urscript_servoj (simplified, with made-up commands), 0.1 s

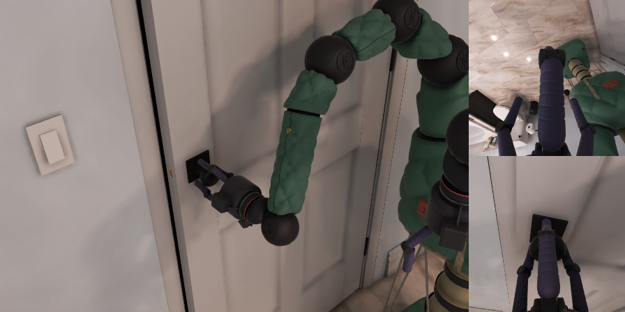R joints 2 45 44 62 -106 104 104, 574 -382 1020, 8 -100 0, -71 -6 70, 52. L joints -8 13 12 100 -23 60 21, 492 178 1140, 0 0 -100, 0 -100 0, 102. Torso joints 295. Camera 1062 468 1790, -45 -67 -60, -81 58 -5
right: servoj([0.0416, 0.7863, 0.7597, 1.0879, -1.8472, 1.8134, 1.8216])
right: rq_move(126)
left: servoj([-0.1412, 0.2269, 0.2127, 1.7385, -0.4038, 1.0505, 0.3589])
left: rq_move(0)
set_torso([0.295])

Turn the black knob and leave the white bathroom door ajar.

right: servoj([-0.0590, 0.7727, 0.7936, 1.1553, -1.8101, 1.8437, 1.7359])
right: rq_move(148)
left: servoj([-0.1410, 0.2251, 0.2130, 1.7404, -0.4038, 1.0491, 0.3588])
